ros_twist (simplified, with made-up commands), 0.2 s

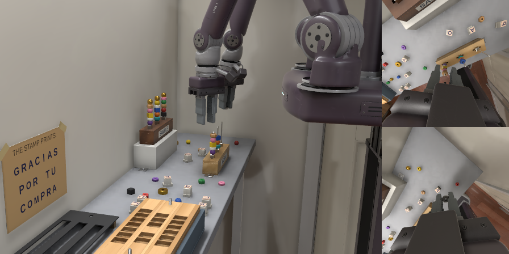R 331 -296 149, 8 -11 -99, -73 -68 1, 17. L 360 -40 151, -1 -1 -100, -68 -74 1, 26. Base. Camera 183 1201 424, 17 -96 -23, -98 -18 2

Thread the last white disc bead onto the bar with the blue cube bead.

right_twist: {linear: {x: 0.001, y: 0.230, z: 0.070}, angular: {x: 0.00, y: 0.00, z: 0.00}}
right_gripper: {position: 0.013}
left_twist: {linear: {x: 0.131, y: 0.205, z: -0.008}, angular: {x: -0.03, y: 0.02, z: 0.27}}
left_gripper: {position: 0.026}
cmd_vel: {linear: {x: 0.000, y: 0.000}, angular: {z: 0.00}}
